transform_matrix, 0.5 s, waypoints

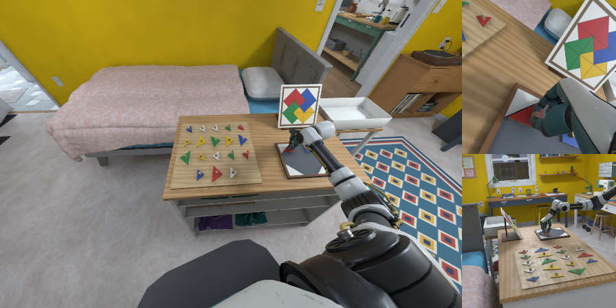R 490 -565 48, 2 8 -100, 92 -39 -1, 1, tips 15 35 125, 16 59 126, 6 43 72, -10 40 64, -21 39 57. Base. Camera 99 -37 636, 59 -27 -76, -39 -92 2
matrix: 0.387 0.922 0.020 0.490 0.918 -0.387 0.084 -0.565 0.085 -0.014 -0.996 0.048; gripper: 0.001; thumb: 0.015 0.035 0.125; index: 0.016 0.059 0.126; middle: 0.006 0.043 0.072; ring: -0.010 0.040 0.064; little: -0.021 0.039 0.057
base: 0.000 0.000 0.000

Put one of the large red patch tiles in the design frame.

matrix: 0.392 0.920 0.018 0.491 0.916 -0.392 0.090 -0.564 0.090 -0.019 -0.996 0.034; gripper: 0.000; thumb: 0.015 0.039 0.125; index: 0.016 0.056 0.126; little: -0.021 0.039 0.058
